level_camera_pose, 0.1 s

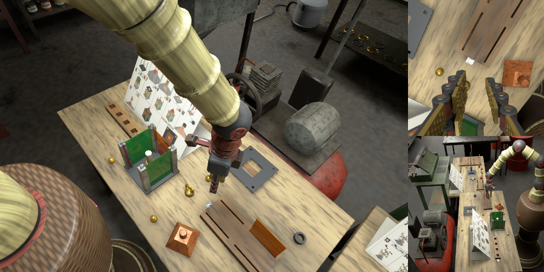R 71 648 336, -1 100 1, -29 1 -96, 28. Camera 863, 5 79 61, 100 -6 0
R518662334499600501471501404028

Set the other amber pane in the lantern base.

R530663325499600500452500412028
